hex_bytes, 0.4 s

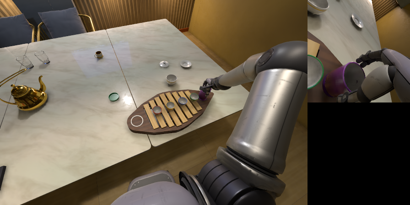R 318 561 487, 2 100 4, 12 -4 99, 69, tips 13 -2 104, 20 80 106, 5 80 105, -8 34 55. Base. Head -15 55. Camera 674, 0 82 57, 100 0 0

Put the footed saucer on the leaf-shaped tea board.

66692E66885981183723E800800800800800800800800800800800800800800800800800
